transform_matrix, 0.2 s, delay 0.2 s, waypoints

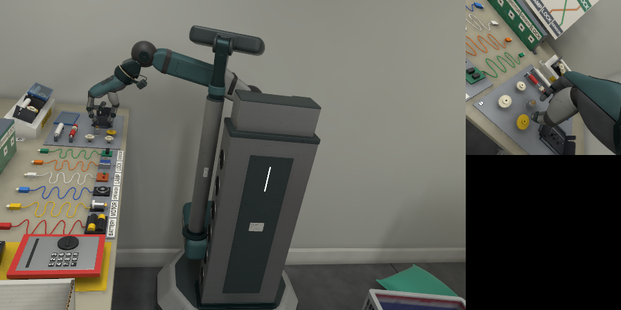R 44 494 842, 7 1 -100, -11 99 0, 17, tips 15 24 124, 16 69 125, 6 44 75. Base. Camera -1111 362 1290, 88 -23 -41, -17 -97 16
matrix: -0.992 -0.107 0.073 0.044 -0.106 0.994 0.010 0.494 -0.073 0.002 -0.997 0.842; gripper: 0.017; thumb: 0.015 0.024 0.124; index: 0.016 0.069 0.125; middle: 0.006 0.044 0.075
base: 0.000 0.000 0.000

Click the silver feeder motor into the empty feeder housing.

matrix: -0.993 0.091 -0.068 0.040 0.088 0.995 0.042 0.503 0.072 0.036 -0.997 0.831; index: 0.015 0.070 0.125; middle: 0.006 0.044 0.074
base: 0.000 0.000 0.001
